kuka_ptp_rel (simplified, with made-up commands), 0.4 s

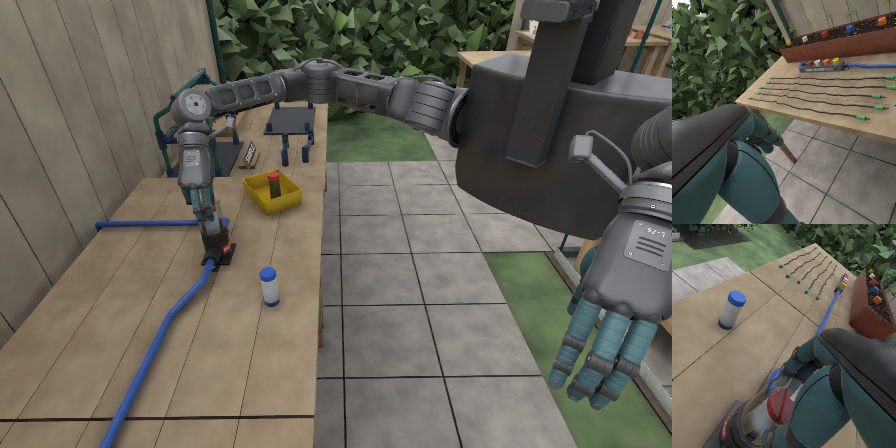R joints 116 85 -116 86 122 -69 -57, 497 -507 135, -2 -1 -100, 61 79 -2, 44, tips 15 17 125, 24 76 125, 6 76 125, -10 41 58. L joints 95 64 -66 134 70 -99 80, 448 215 283, 11 -7 -99, -97 -24 -9, 96, tips 15 12 123, 21 -106 124, 4 -106 125, -13 -107 122. Torso joints 242. Camera 801 243 614, -56 -60 -57, -73 69 -1

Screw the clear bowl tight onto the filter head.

R: PTP_REL {A1 -1.42, A2 7.50, A3 4.22, A4 16.64, A5 -31.96, A6 9.00, A7 54.35}
R: GRIP(29.1)
R: SET_ring({ring_x 0.0, ring_y 0.9, ring_z -1.0})
